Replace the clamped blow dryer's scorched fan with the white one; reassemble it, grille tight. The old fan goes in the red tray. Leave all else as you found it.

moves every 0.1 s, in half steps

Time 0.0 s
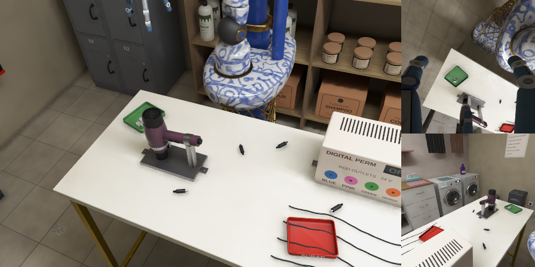C545 R441653548499600500591500459142t500418647i571541647m429541647e518600573

hold
B501504504
B505513514
B510527527
B514539540
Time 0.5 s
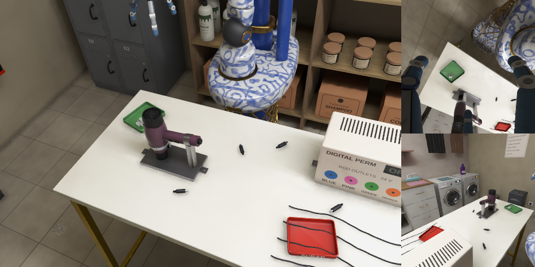C545 R449653538500600499593500464142t500418647i571541647m429541647e522600569

B517549550
B519555556
B519557558
B519557558
B517552553
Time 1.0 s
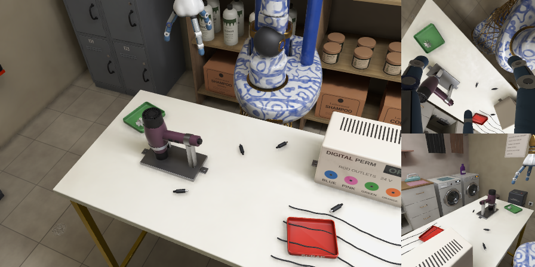C545 R483653504500600500599500484142t500418647i571541647m429541647e547600550

B515544544
B512533533
B507519520
B502507508
hold
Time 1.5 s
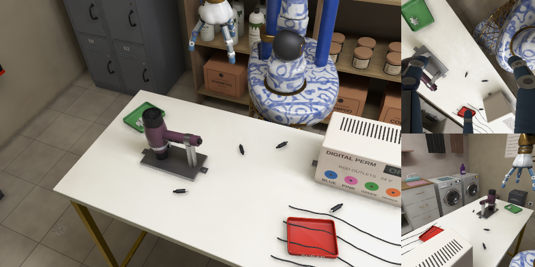C545 R499653493500600500600500493142t500418647i571541647m429541647e562600543

hold
hold
hold
hold
R494502496500516500500t500504500i497498500m503498500
